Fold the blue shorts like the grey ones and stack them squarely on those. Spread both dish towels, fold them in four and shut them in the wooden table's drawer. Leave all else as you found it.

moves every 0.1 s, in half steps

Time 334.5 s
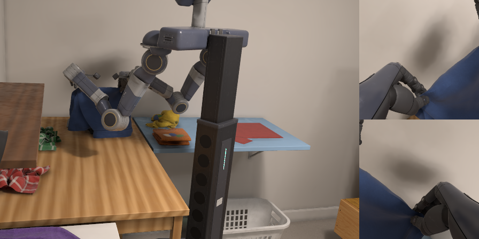C516 R433611759474583550462444574000t516534624i521550626m502549626r487547622l472549609e508623758 L386611744492583556511556418000t520466625i522450626m508452625r488453621l472451609e444624659

R499498465500496500500 L501498458500496500500 B509492491
R499498467500496500500 L500498463 B509493491
R500498469 L503498464500498500500 B508493491
R501498473500498500500 L501498466500496500500 B507494492
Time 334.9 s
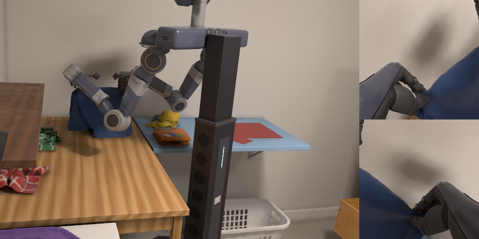C516 R432611760474583550462444573000t516534624i521550626m502549626r487547622l472549609e506622761 L385611745493583556511556418000t520466625i522450626m508452625r488453621l472451609e445626664

R502498477500498500500 L502498470 B506495494
R503498479501498502500 L503496474498498501500 B506495495
R501498481501498502500 L503498479 B505495495
R501498487500498500500 L502498485 B503497496
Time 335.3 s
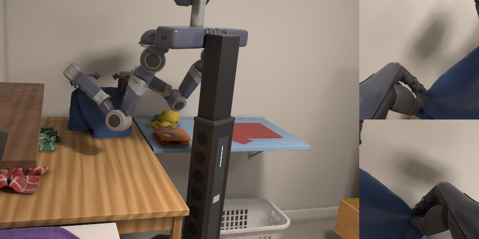C516 R433611760474583550462444573000t516534624i521550626m502549626r487547622l472549609e505621763 L386611745492583555511556418000t520466625i522450626m508452625r488453621l472451609e446627667

R501498489 L501498489500500500500 B502498497
R504498491 L501498489 B502498498
R503498495 L502498493
hold
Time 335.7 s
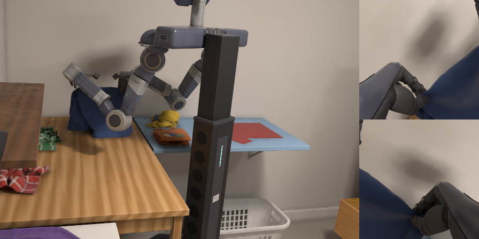C516 R433611760474583550462444573000t516534624i521550626m502549626r487547622l472549609e504621763 L385611745493583555510556418000t520466625i522450626m508452625r488453621l472451609e446627668

hold
hold
hold
hold
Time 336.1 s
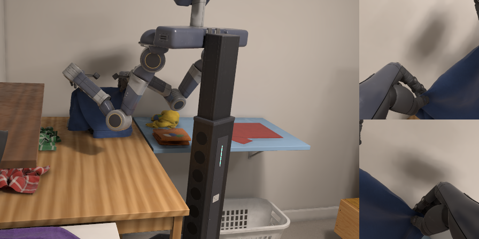C516 R433611760474583550462444573000t516534624i521550626m502549626r487547622l472549609e504621763 L385611745493583555510556418000t520466625i522450626m508452625r488453621l472451609e446627668

hold
hold
hold
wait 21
R502500501 L502500501
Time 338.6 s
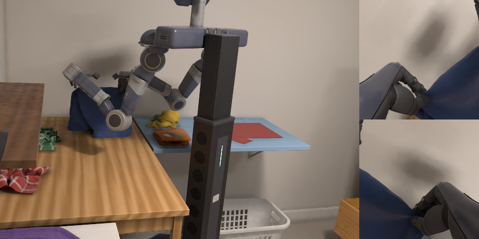C516 R433611760474583550462444573000t516534624i521550626m502549626r487547622l472549609e504621763 L385611745493583555510556418000t520466625i522450626m508452625r488453621l472451609e446627668

R499508513498500501500e512508497 L499506513498500501500
R495514526498500499500e523516494 L495514526
R494518531498500499500e525516491 L494518531496500499500
R492518531496500499500e523514492 L494518531
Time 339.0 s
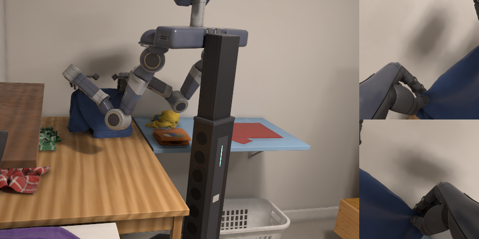C516 R431614764475584549462445574000t516534624i521550626m502549626r487547622l472549609e508623762 L384614749493584554511554417000t520466625i522450626m508452625r488453621l472451609e444626670

R492518531496500499500 L494516531496500501500
R494518531498500499500 L492516531496498501500
R494518531498500499500 L492516531496498501500
R494518531496498499500 L494518531496500499500
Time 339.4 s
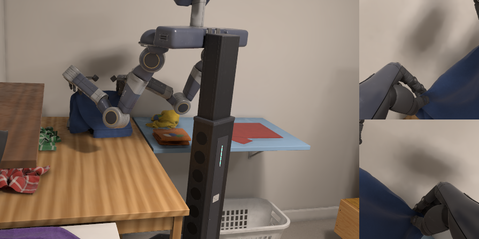C516 R429618770476585546461448576000t516534624i521550626m502549626r487547622l472549609e511625763 L382618755493585552511552415000t520466625i522450626m508452625r488453621l472451609e442625672

R494518531 L494518531
R494518531498500499500 L494516531496500501500
R492518531498500499500 L493516529496500501500
R492516531496500499500 L494516531496500501500
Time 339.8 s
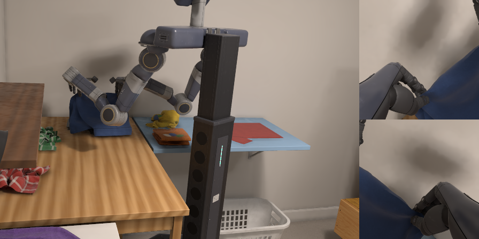C516 R427623777477587544460450577000t516534624i521550626m502549626r487547622l472549609e514626764 L380622762494587549511549414000t520466625i522450626m508452625r488453621l472451609e439624674

R494516531496500499500 L494516531496498501500
R494518531498500499500 L494518531496498499500
R494520531495500497500 L493518529496500499500
R493520529495500497500 L493518529496500501500
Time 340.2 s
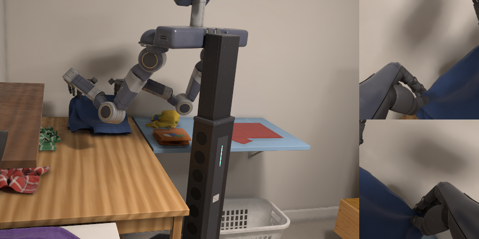C516 R424628785479589541459454579000t516534624i521550626m502549626r487547622l472549609e515626766 L377627770494589546512546412000t519466625i522450626m508452625r488453621l472451609e436622677

R493520529495500497500 L495520526494500500500
R495518526495500497500 L495520526494500500500
R495518526496500499500 L495520528494500500500
R493520529496500499500 L493518529
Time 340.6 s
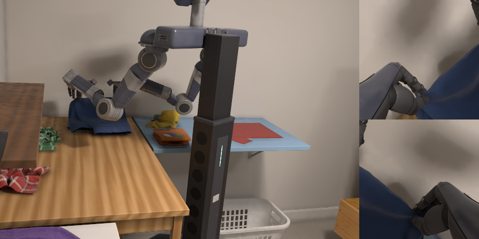C516 R422632791480591538458458580000t516534624i521550626m502549626r487547622l472549609e516626767 L375633776495591541512542410000t519466625i522450626m508452625r488453621l472451609e433619681

R495520528493500498500 L493518529496500499500
R495520528493500498500 L493520527494500500500
R493520529495500497500 L495520526494500502500
R493520527495500497500 L495518526494500502500
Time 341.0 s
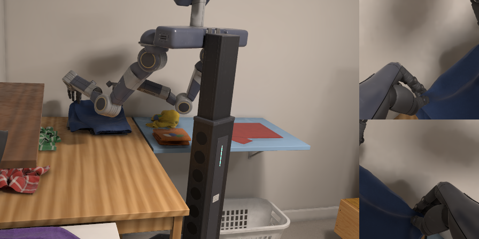C516 R420638797483593533457462582000t516534624i521550626m502549626r487547622l472549609e515626769 L373638782495593538512538408000t519466625i522450626m508452625r488453621l472451609e430616685

R493518527496500499500 L493518529494500500500
R493520529496500499500 L493520529494500500500
R495524528495500497500 L495522526494500500500
R495526526495500497500 L495524526494500500500
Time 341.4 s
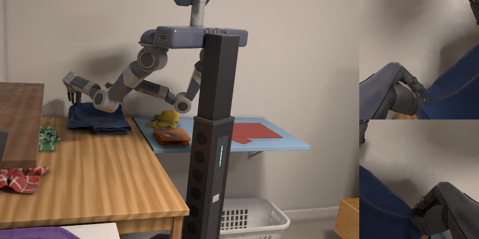C516 R418643803484594530456467583000t516534624i521550626m502549626r487547622l472549609e515625770 L371643788496594533512533406000t519466625i522450626m508452625r488453621l472451609e427612691

R495526526493500498500 L495524526494498500500
R495526526493500498500 L494526524494498500500
R493526527495500497500 L494526524494500500500
R493526527495500497500 L495526526494500500500
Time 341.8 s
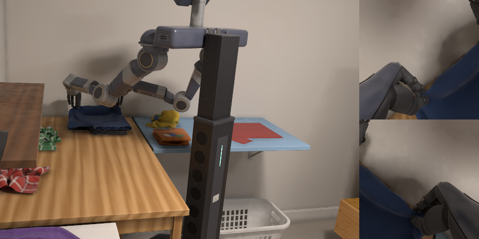C516 R416649809487596525455472585000t516534624i521550626m502549626r487547622l472549609e513624772 L370649793497596528513528405000t519466625i522450626m508452625r488453621l472451609e425607698

R495526526495500497500 L495526526494500502500
R496524524495500497500 L496524524494500502500
R498514515496500499500 L500514515
R501504504 L501502504498500501500
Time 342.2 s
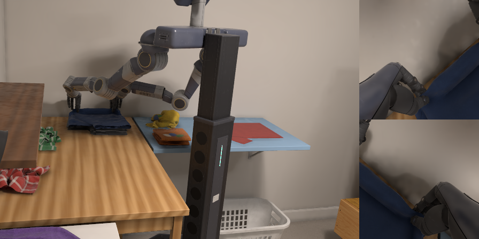C516 R415654814489597521455476586000t516534624i521550626m502549626r487547622l472549609e512623773 L368655799496597524513525404000t519466625i522450626m508452625r488453621l472451609e424601706

hold
hold
hold
L504498499
R502500501
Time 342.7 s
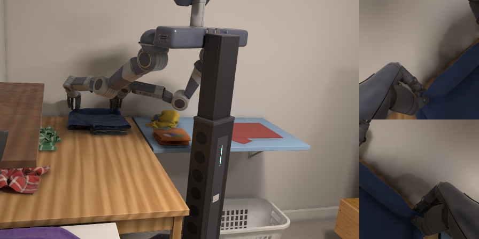C516 R415655814488597521455476586000t516534624i521550626m502549626r487547622l472549609e512623773 L368655799497597524513524404000t519466625i522450626m508452625r488453621l472451609e424600706

hold
hold
hold
R502500501
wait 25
R504502499 L503502497
R504506499 L503506497
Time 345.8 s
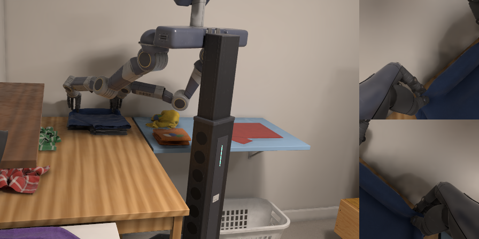C516 R415655814488597521455476586001t516534624i521550626m502549626r487547622l472549609e512623773 L368655798496597524513524404000t519466625i522450626m508452625r488453621l472451609e424600706

R504508499 L503506497
R503508497 L503506497
R503510497 L503508497
R503510497 L503506497
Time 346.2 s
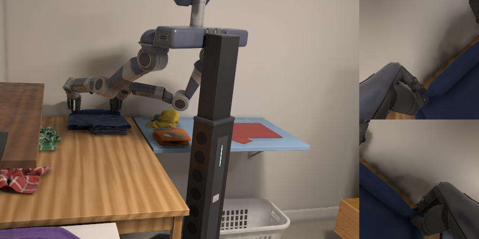C516 R415657813488597521455476586000t516534624i521550626m502549626r487547622l472549609e512623773 L368657798497597524513524404000t519466625i522450626m508452625r488453621l472451609e424600707

L503502497
R502502499
hold
hold
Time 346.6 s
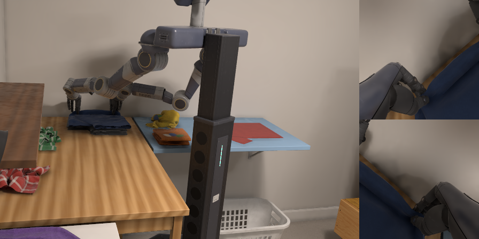C516 R415657813488597521455476586000t516534624i521550626m502549626r487547622l472549609e512623773 L368657798496597524513524404000t519466625i522450626m508452625r488453621l472451609e424600707

Rt503533485 Lt500464484m497509495
Rt501523491i499489495m502496496r500507501l499506501 Lt498475490i498511495m497502497r499493501l499494501
Rt499501498i500510501m502512499r499516501l498516501 Lt496498498i499492500m498487500r499483502l498484501
Rt498486501i500520501m501519500r499522500l499523500 Lt496515500i499483500m499476501r499473502l499477500
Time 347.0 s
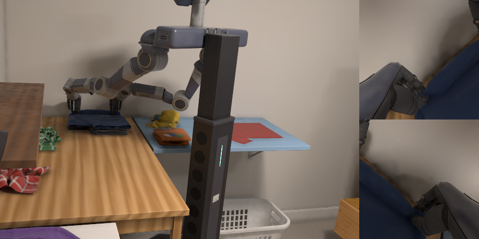C516 R415658813489597521455476586006t517536623i522557627m503557626r486558623l470560610e512623773 L368658798496597524513524404005t518464624i522444626m505444625r487442623l471440610e424600707

Rt498482501i499522499m501518499r500520499l502521499 Lt496519500i499480499m500480500r500481500l501483500
Rt499481501i499517498m502514499r501512499l503509499 Lt497518500i499482498m500486499r501492498l501491499
Rt499487499i499507498m501508499r501506499l502505499 Lt499510499i500491499m500494499r501496498l502494499
Rt500491499i500501500 Lt499506500i500497500m500497500
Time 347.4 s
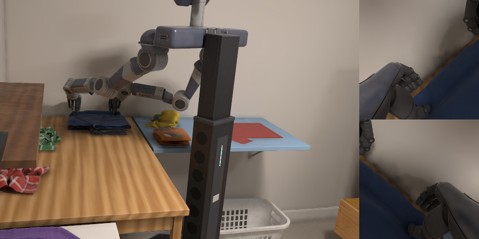C516 R415658813489597521455476586042t515518624i521576625m504573625r487574622l473574609e512623773 L368658798496597524513524404041t515482624i521425625m504427625r487428621l472427610e424600707

Lr500497500
Rt500497500
Rt499499500 Lt500501500i500501500
Rt499500501 Lt500499500
Rt499501501 L504496499
R502498499t500502501 Lt500498500
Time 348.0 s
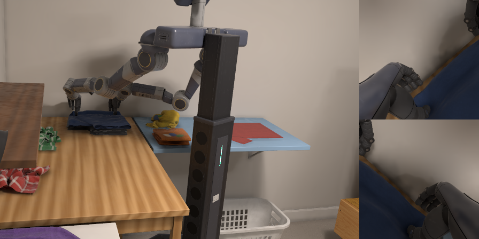C516 R415658813488597521455476586044t515515624i521575626m504575625r487574621l473576609e512623773 L368657798496597524513524404043t515483624i521426625m504426625r487425621l473424609e424600707

Rt500502501
Rt500502500 L503496497
R502498499t500502500 Lt500498501
Rt500502500
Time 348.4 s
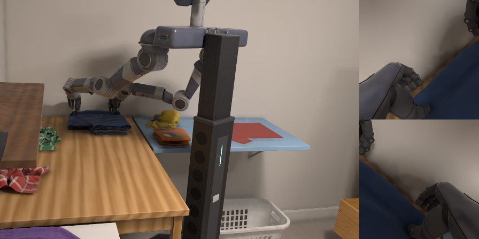C516 R415657813489597521455476586042t515518625i521575626m504575625r487574621l473576609e512623773 L368657798496597524513524404041t515481624i521426625m504426625r487425621l473424609e424600707

R502494499 L504494499
R504482499t500501500 L505482497
R503470497 L505468497
R503464497 L503464495
